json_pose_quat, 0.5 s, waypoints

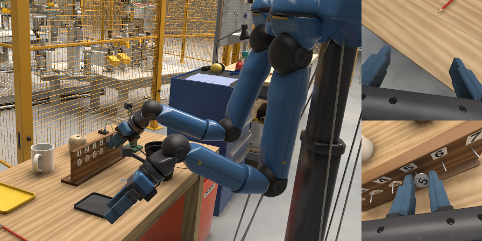R 611 -140 98, 64 -24 -73, -52 -84 -18, 24. L 500 394 123, 65 28 -71, 15 -96 -24, 94. Base. Camera 321 1268 635, 3 -96 -29, -100 -5 8
{"right": {"position": [0.611, -0.140, 0.098], "rotation": [0.017, 0.886, -0.285, 0.366], "gripper": 0.024}, "left": {"position": [0.500, 0.394, 0.123], "rotation": [0.139, -0.924, -0.027, -0.355], "gripper": 0.094}, "base": [0.000, 0.000, 0.000]}

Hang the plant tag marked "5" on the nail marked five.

{"right": {"gripper": 0.040}, "base": [0.000, 0.000, 0.001]}
